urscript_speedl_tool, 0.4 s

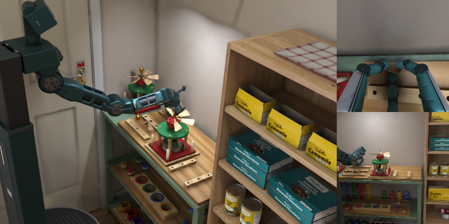R 93 1148 2026, 34 86 37, 7 37 -93, 19, tips 0 -18 152, 15 9 152, -15 9 152. Base. Camera 1193, 2 50 87, 100 -4 0

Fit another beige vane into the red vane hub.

speedl(in_tool([0.000, 0.000, 0.000, 0.00, 0.00, 0.00]), a=5)
rq_move(240)
set_thumb([0.000, 0.016, 0.001])
set_index([-0.011, -0.005, 0.000])
set_middle([0.011, -0.005, 0.000])
set_base([0.000, 0.000, 0.000])
